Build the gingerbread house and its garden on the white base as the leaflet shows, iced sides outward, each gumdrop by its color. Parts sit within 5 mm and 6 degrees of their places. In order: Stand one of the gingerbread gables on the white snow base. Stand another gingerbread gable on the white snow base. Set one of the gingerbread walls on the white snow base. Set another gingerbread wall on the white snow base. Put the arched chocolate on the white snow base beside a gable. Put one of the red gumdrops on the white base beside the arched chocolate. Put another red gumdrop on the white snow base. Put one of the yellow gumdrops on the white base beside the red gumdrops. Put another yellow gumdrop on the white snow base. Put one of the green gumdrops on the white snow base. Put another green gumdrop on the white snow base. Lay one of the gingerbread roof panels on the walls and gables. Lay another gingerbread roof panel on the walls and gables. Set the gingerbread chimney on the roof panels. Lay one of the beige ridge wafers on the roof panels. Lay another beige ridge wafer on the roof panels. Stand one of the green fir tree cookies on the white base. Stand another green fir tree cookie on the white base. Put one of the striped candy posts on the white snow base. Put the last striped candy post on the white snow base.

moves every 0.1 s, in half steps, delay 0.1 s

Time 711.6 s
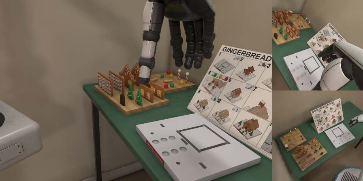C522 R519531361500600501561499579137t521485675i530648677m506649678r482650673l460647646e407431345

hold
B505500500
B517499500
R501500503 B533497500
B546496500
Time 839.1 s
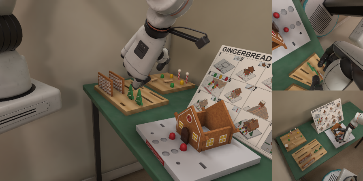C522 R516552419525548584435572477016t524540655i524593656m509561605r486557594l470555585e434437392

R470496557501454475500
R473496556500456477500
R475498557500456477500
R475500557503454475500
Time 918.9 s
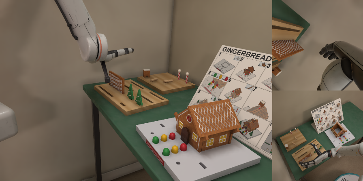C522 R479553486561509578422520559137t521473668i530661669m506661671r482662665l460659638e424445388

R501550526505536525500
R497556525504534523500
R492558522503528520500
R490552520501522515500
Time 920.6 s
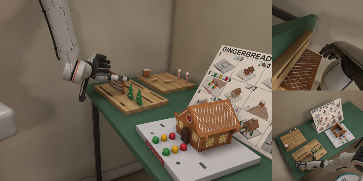C522 R480581493581524553445501584137t521473668i530661669m506661671r482662665l460659638e429461411

R499528497
R499516497
R501506498
hold
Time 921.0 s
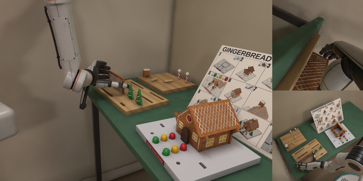C522 R480586493581524553445501584137t521473668i530661669m506661671r482662665l460659638e431465413

hold
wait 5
Rt499507503i501492503m500493502
Rt500514506m499492502
Rt500507504i501492503m499492502
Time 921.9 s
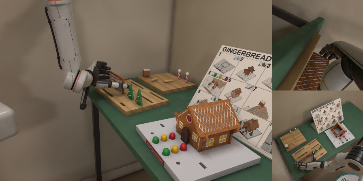C522 R480586493581524553445501584137t521476670i530657671m506657672r482662665l460659638e432465413

Rt501508503i500492502m500492501
Rt501505502i500492502m500492501
Rt500507502i501492502m500492501
Rt501512504i501492502m500492501
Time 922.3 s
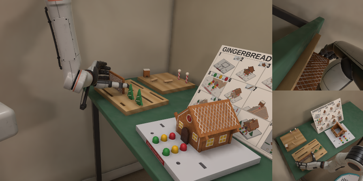C522 R480586493581524553445501584137t521482673i531650673m505648674r482662665l460659638e432465413

Rt501515505i501492502m500492501
hold
Rt502515504
R501500498t503516505
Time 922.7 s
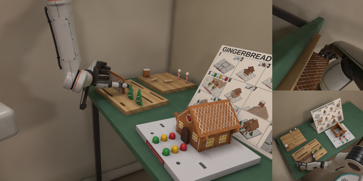C522 R480586493581524553446501584137t521482674i532650673m505647674r482662665l460659638e431465413

hold
R501496498
R501484498
R500468500
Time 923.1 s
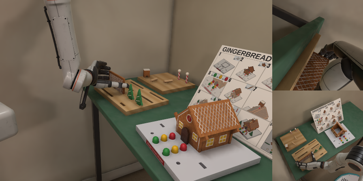C522 R480585492582525552446502584137t524481674i532650673m505647674r482662665l460659638e431463413

R497446501501496498500
R490430503500492494500
R482416502497482484500
R477412498495470475500
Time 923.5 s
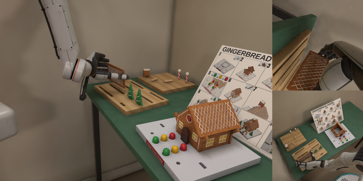C522 R477571494579520558440506580137t525482674i532651673m505646674r482662665l460659638e425453405

R478418490492466469500
R483430483489466466500
R487444478488468464500
R488454474486468463500
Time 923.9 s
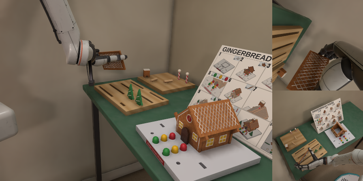C522 R472555491565507575426529561137t525482674i532651673m505646674r482662665l460659638e419444392

R491464471484470462500
R495472468484472462500
R497482467484472464500
R500486466482472461500
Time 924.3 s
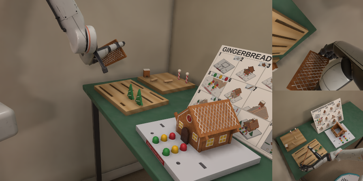C522 R470549486550502587426553542137t525482674i532651673m505646674r482662665l460659638e416440384

R505492463482474461500
R508496460482474463500
R511498459480474463500
R516502457480474463500
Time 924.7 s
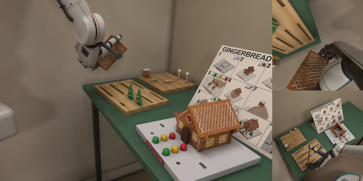C522 R470547477528503596441580515137t525482674i532651673m505646674r482662665l460659638e411436377

R519506456480474463500
R524508453479476464500
R527506450477476464500
R530508447477474464500
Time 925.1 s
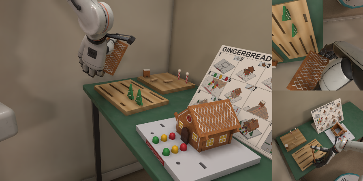C522 R474549467511514598465593491137t525482674i532651673m505646674r482662665l460659638e409435373

R535508447477474464500
R537508447476476466500
R538508448476476468500
R537506452477478470500
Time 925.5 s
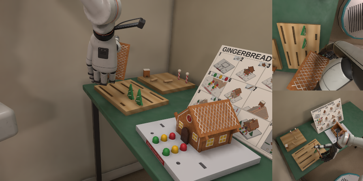C522 R481552455496530595494595470137t524482674i532651673m505646674r482662665l460659638e408434371

R535506458482482474500
R530504466484484479500
R516502480490492488500
R505500493
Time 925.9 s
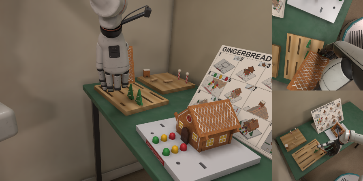C522 R487554448491541591513591460137t524482674i532651673m505646674r482662665l460659638e408434370

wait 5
R498500499
hold
hold
hold
